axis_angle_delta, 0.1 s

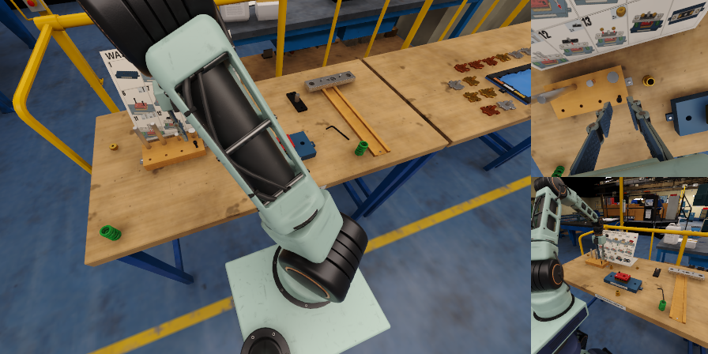R 539 171 102, 0 1 -100, 1 -100 -1, 34. Base. Camera -15 111 624, 50 -18 -85, -34 -94 0

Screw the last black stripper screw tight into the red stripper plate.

position: 0.1 0.0 -0.4
